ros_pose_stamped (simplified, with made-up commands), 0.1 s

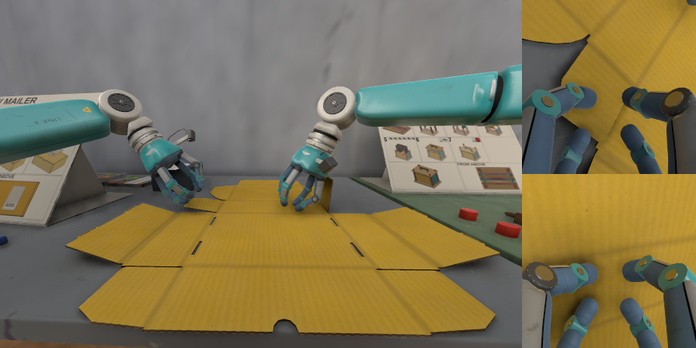R 544 -69 21, 1 40 -91, 71 64 29, 30, tips 0 -21 122, 23 0 123, 0 22 123, -22 0 123. L 548 153 46, -1 -64 -77, -1 -77 64, 42, tips 0 23 123, 22 0 123, 0 -32 126, -23 0 123. Base. Head 0 12. Camera 170 0 162, 98 0 -21, 0 -100 0
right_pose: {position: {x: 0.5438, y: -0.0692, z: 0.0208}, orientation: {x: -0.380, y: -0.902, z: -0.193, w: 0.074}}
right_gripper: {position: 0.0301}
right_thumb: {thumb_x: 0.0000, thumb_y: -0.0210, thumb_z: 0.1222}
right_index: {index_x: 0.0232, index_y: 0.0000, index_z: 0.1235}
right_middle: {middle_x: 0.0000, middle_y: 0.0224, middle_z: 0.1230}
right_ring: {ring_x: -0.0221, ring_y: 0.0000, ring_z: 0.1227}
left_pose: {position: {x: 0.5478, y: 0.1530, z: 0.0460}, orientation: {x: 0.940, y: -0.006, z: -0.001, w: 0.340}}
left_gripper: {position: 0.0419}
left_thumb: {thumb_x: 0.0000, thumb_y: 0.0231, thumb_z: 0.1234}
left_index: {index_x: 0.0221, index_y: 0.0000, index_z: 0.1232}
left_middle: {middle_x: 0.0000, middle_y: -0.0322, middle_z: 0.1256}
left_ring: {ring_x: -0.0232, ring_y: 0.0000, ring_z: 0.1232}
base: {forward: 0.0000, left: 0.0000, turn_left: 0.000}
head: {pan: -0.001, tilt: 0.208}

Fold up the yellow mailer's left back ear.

right_pose: {position: {x: 0.5425, y: -0.0689, z: 0.0078}, orientation: {x: -0.382, y: -0.900, z: -0.193, w: 0.078}}
right_gripper: {position: 0.0468}
right_thumb: {thumb_x: 0.0000, thumb_y: -0.0381, thumb_z: 0.1270}
right_index: {index_x: 0.0232, index_y: 0.0000, index_z: 0.1233}
right_middle: {middle_x: 0.0000, middle_y: 0.0223, middle_z: 0.1231}
right_ring: {ring_x: -0.0341, ring_y: 0.0000, ring_z: 0.1265}
left_pose: {position: {x: 0.5485, y: 0.1380, z: 0.0636}, orientation: {x: 0.940, y: -0.006, z: -0.001, w: 0.341}}
left_gripper: {position: 0.0287}
left_thumb: {thumb_x: 0.0000, thumb_y: 0.0233, thumb_z: 0.1237}
left_index: {index_x: 0.0224, index_y: 0.0000, index_z: 0.1233}
left_middle: {middle_x: 0.0000, middle_y: -0.0202, middle_z: 0.1226}
left_ring: {ring_x: -0.0235, ring_y: 0.0000, ring_z: 0.1235}
